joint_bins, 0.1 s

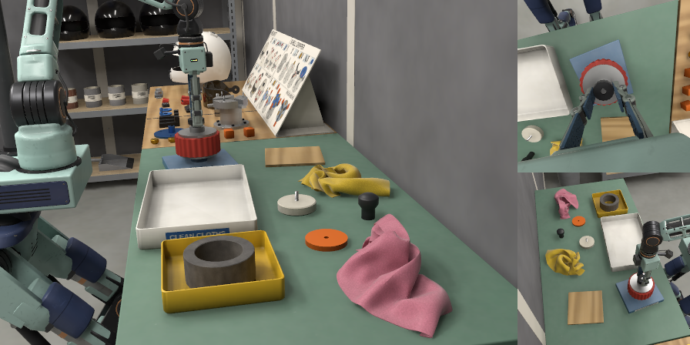R joints -91 32 -90 117 35 68 161, 389 131 142, -1 0 -100, -9 100 0, 42. Torso joints 231. Base. Camera 378 -1388 480, 11 94 -31, 99 -12 -4

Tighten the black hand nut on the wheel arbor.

128 124 131 128 124 126 116 102 128 128 128 128
